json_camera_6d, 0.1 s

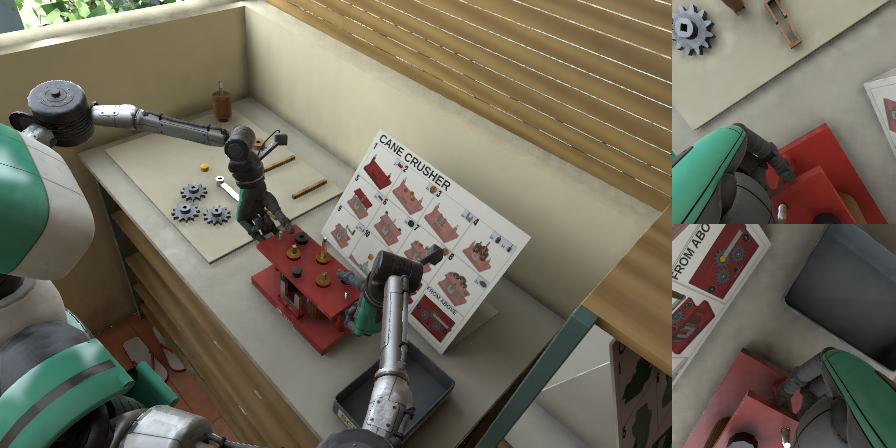R 34 150 924, -51 -7 85, 28 93 25, 48, tips 7 -15 121, 21 58 125, 5 37 68, -13 59 122, -18 34 63. L -119 26 1035, 57 82 5, 50 -29 -82, 48, tips 7 15 121, 21 -58 125, 6 -37 69, -12 -59 122, -19 -34 62. Base. Camera 846, 9 -72 -68
{"right": {"position": [0.034, 0.150, 0.924], "rotation": [0.809, -0.371, 0.456, 0.284, 0.926, 0.248], "gripper": 0.048, "thumb": [0.007, -0.015, 0.121], "index": [0.021, 0.058, 0.125], "middle": [0.005, 0.037, 0.068], "ring": [-0.013, 0.059, 0.122], "little": [-0.018, 0.034, 0.063]}, "left": {"position": [-0.119, 0.026, 1.035], "rotation": [0.656, -0.488, 0.576, 0.498, -0.294, -0.816], "gripper": 0.048, "thumb": [0.007, 0.015, 0.121], "index": [0.021, -0.058, 0.125], "middle": [0.006, -0.037, 0.069], "ring": [-0.012, -0.059, 0.122], "little": [-0.019, -0.034, 0.062]}, "base": [0.000, 0.000, 0.000]}

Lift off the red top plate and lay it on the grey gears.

{"right": {"position": [0.030, 0.147, 0.927], "rotation": [0.810, -0.370, 0.455, 0.284, 0.926, 0.248], "gripper": 0.047, "thumb": [0.007, -0.015, 0.121], "index": [0.021, 0.058, 0.124], "middle": [0.005, 0.037, 0.068], "ring": [-0.013, 0.058, 0.121], "little": [-0.018, 0.033, 0.064]}, "left": {"position": [-0.115, 0.029, 1.032], "rotation": [0.655, -0.489, 0.576, 0.498, -0.293, -0.816], "gripper": 0.047, "thumb": [0.007, 0.015, 0.121], "index": [0.021, -0.058, 0.125], "middle": [0.006, -0.036, 0.069], "ring": [-0.012, -0.059, 0.122], "little": [-0.018, -0.033, 0.063]}, "base": [0.000, 0.000, 0.000]}
